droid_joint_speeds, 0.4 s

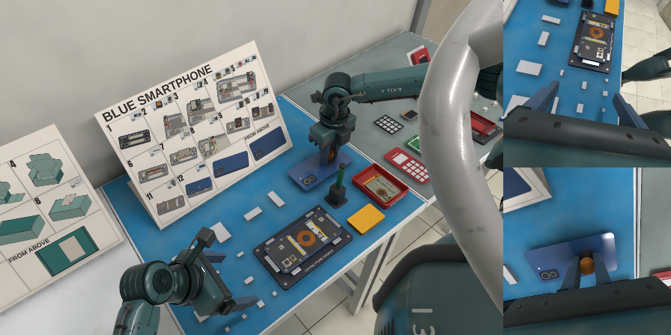R joints 60 66 -78 91 -103 74 -140, 442 -402 834, 0 0 -100, -25 -97 0, 23. L joints 46 31 -63 97 85 -69 -54, 403 9 867, -17 -62 -76, -97 26 0, 100. Torso joints 423. Base. Camera 151 191 1525, 46 -48 -75, -77 -64 -7

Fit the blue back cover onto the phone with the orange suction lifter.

[0.04, 0.01, 0.02, 0.05, 0.01, 0.06, 0.03, 1.00, 0.00, 0.00, 0.00, 0.00, 0.00, 0.00, 0.00, 0.09, 0.000, 0.000, 0.000, 0.000]
